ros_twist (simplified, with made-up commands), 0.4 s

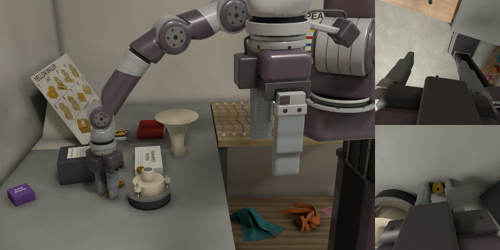R 563 -86 838, 1 0 -100, 79 -62 0, 32. L 277 461 1195, -1 0 -100, 0 -100 0, 94. Base. Camera 416 905 1399, -7 -93 -36, -100 9 -3

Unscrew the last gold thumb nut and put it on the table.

right_twist: {linear: {x: -0.013, y: -0.001, z: 0.086}, angular: {x: 0.02, y: 0.00, z: -0.75}}
right_gripper: {position: 0.032}
left_twist: {linear: {x: 0.000, y: 0.000, z: 0.000}, angular: {x: 0.00, y: 0.00, z: 0.00}}
left_gripper: {position: 0.094}
cmd_vel: {linear: {x: 0.000, y: 0.000}, angular: {z: 0.000}}
